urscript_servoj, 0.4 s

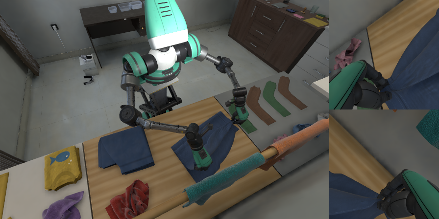R joints 79 34 -61 78 48 -75 38, 669 -169 942, -2 0 -100, 100 0 -2, 0, tips 14 38 125, 20 53 126, 4 51 125, -12 47 122, -28 49 109. L joints 61 48 -51 98 50 -80 39, 572 225 875, -16 -1 -99, -99 0 16, 1, tips 16 -37 125, 22 -54 127, 6 -53 125, -12 -47 122, -27 -49 110. Torso joints 227. Base. Camera 778 -476 1738, -50 34 -80, 55 83 1
servoj([1.3774, 0.5866, -1.0632, 1.3688, 0.8419, -1.3125, 0.6674]) # right
rq_move(255) # right
set_thumb([0.014, 0.038, 0.125]) # right
set_index([0.020, 0.053, 0.126]) # right
set_middle([0.004, 0.051, 0.125]) # right
set_ring([-0.012, 0.047, 0.122]) # right
set_little([-0.028, 0.049, 0.109]) # right
servoj([1.0679, 0.8446, -0.8986, 1.7113, 0.8748, -1.3884, 0.6857]) # left
rq_move(252) # left
set_thumb([0.016, -0.037, 0.125]) # left
set_index([0.022, -0.054, 0.127]) # left
set_middle([0.006, -0.053, 0.125]) # left
set_ring([-0.012, -0.047, 0.122]) # left
set_little([-0.027, -0.049, 0.110]) # left
set_torso([0.227])
set_base([0.000, 0.000, 0.0000])

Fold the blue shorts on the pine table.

servoj([1.3495, 0.5025, -1.0799, 1.1812, 0.8178, -1.2034, 0.6008]) # right
set_thumb([0.020, 0.074, 0.106]) # right
set_index([0.019, 0.031, 0.116]) # right
set_middle([0.005, 0.042, 0.120]) # right
set_ring([-0.012, 0.048, 0.122]) # right
set_little([-0.027, 0.049, 0.109]) # right
servoj([1.0656, 0.8072, -0.9097, 1.6428, 0.8696, -1.3648, 0.6613]) # left
rq_move(255) # left
set_thumb([0.019, -0.075, 0.106]) # left
set_index([0.019, -0.030, 0.115]) # left
set_middle([0.005, -0.042, 0.120]) # left
set_little([-0.027, -0.050, 0.110]) # left
